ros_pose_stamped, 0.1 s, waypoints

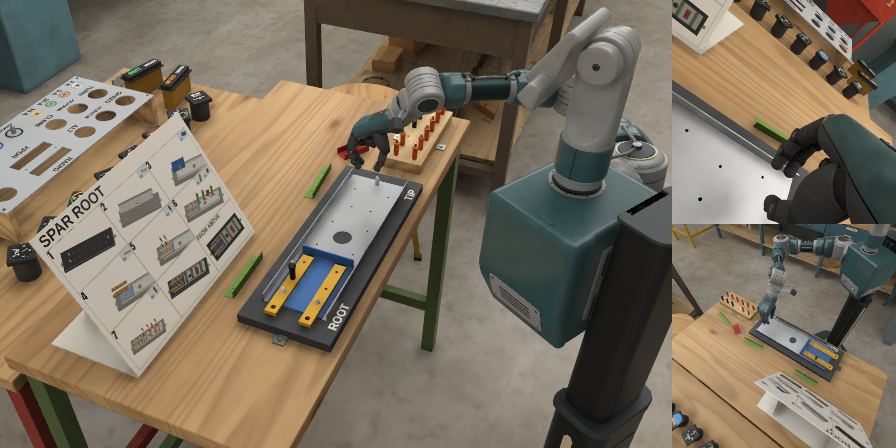R 570 -23 108, 1 1 -100, 86 51 1, 25, tips 15 27 124, 24 66 125, 6 67 125, -10 41 66, -21 39 59. Base. Camera -437 768 1013, 63 -44 -64, -58 -82 0
pose: {position: {x: 0.5699, y: -0.0231, z: 0.1082}, orientation: {x: 0.495, y: 0.869, z: 0.006, w: 0.001}}
gripper: {position: 0.0246}
thumb: {thumb_x: 0.0147, thumb_y: 0.0271, thumb_z: 0.1244}
index: {index_x: 0.0237, index_y: 0.0665, index_z: 0.1253}
middle: {middle_x: 0.0061, middle_y: 0.0670, middle_z: 0.1252}
ring: {ring_x: -0.0103, ring_y: 0.0406, ring_z: 0.0655}
little: {little_x: -0.0212, little_y: 0.0387, little_z: 0.0594}
base: {forward: 0.0000, left: 0.0000, turn_left: 0.000}

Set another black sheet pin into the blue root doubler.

pose: {position: {x: 0.6079, y: -0.0906, z: 0.1040}, orientation: {x: 0.495, y: 0.869, z: -0.005, w: -0.003}}
gripper: {position: 0.0243}
thumb: {thumb_x: 0.0147, thumb_y: 0.0272, thumb_z: 0.1244}
index: {index_x: 0.0237, index_y: 0.0672, index_z: 0.1255}
middle: {middle_x: 0.0069, middle_y: 0.0669, middle_z: 0.1253}
ring: {ring_x: -0.0104, ring_y: 0.0405, ring_z: 0.0647}
little: {little_x: -0.0213, little_y: 0.0395, little_z: 0.0587}
base: {forward: -0.0003, left: 0.0002, turn_left: 0.001}
